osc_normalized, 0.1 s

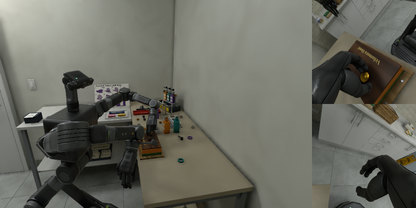R 408 -251 137, 0 0 -100, -18 -98 0, 32, tips 15 24 124, 24 70 126, 7 70 125, -10 40 66, -21 39 59. L 406 302 92, -1 0 -100, 7 100 0, 32, tips 15 -23 124, 24 -70 125, 7 -69 125, -10 -41 64, -22 -40 56. Base. Camera 602 -853 719, -12 94 -32, 99 13 0

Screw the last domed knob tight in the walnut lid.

[0.000, 0.000, 0.000, 0.000, 0.000, 0.000, 0.34, 0.000, 0.000, 0.000, 0.000, 0.000, 0.000, 0.000, 0.000, 0.000, 0.000, 0.000, 0.000, 0.000, 0.000, 0.000, -0.001, -0.004, -0.002, 0.005, 0.012, 0.288, 0.34, 0.000, 0.000, 0.000, 0.000, 0.000, 0.000, 0.000, 0.000, 0.000, 0.000, 0.000, 0.000, 0.000, 0.000, 0.000, 0.000, 0.000, 0.000]
